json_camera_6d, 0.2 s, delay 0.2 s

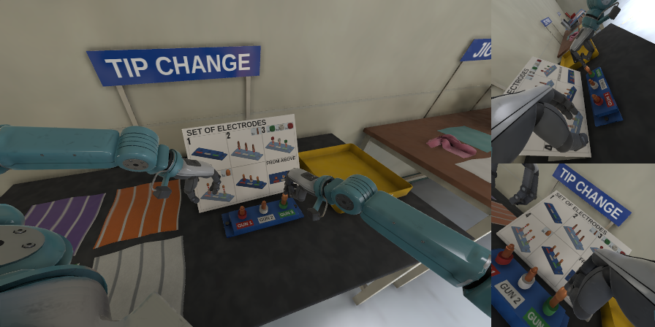R 135 93 579, -23 55 80, -39 -81 44, 0, tips 21 44 80, 18 46 124, 6 44 75. L -116 88 505, 0 78 63, -76 41 -50, 40, tips 15 -20 124, 21 -74 125, 4 -74 125. Base. Head 31 39. Camera 544, 0 -78 -63
{"right": {"position": [0.135, 0.093, 0.579], "rotation": [-0.888, 0.212, -0.407, -0.395, -0.806, 0.441], "gripper": 0.000, "thumb": [0.021, 0.044, 0.080], "index": [0.018, 0.046, 0.124], "middle": [0.006, 0.044, 0.075]}, "left": {"position": [-0.116, 0.088, 0.505], "rotation": [0.651, 0.479, -0.589, -0.759, 0.411, -0.504], "gripper": 0.040, "thumb": [0.015, -0.020, 0.124], "index": [0.021, -0.074, 0.125], "middle": [0.004, -0.074, 0.125]}, "base": [0.000, 0.000, 0.000], "head": [0.549, 0.680]}

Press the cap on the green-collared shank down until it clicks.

{"right": {"position": [0.135, 0.089, 0.575], "rotation": [-0.890, 0.211, -0.404, -0.397, -0.793, 0.461], "gripper": 0.000, "thumb": [0.022, 0.044, 0.080], "index": [0.017, 0.048, 0.124], "middle": [0.006, 0.044, 0.075]}, "left": {"position": [-0.115, 0.088, 0.506], "rotation": [0.651, 0.479, -0.590, -0.760, 0.410, -0.505], "gripper": 0.040, "thumb": [0.015, -0.019, 0.124], "index": [0.021, -0.074, 0.125], "middle": [0.004, -0.074, 0.125]}, "base": [0.000, 0.000, 0.000], "head": [0.549, 0.680]}
